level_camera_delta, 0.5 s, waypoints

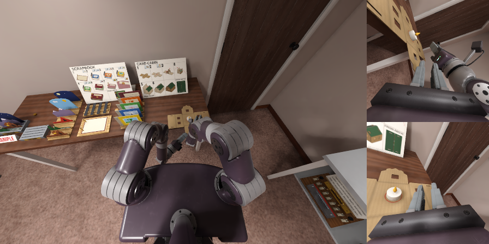R 117 754 522, 30 21 93, 81 -57 -13, 20. L 11 792 395, 66 0 75, 37 -86 -34, 20. Base. Head 0 57. Camera 837, 0 84 54, 100 0 0

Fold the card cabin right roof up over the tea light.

R567517470510458420497 L500500500 B500500500 E499500
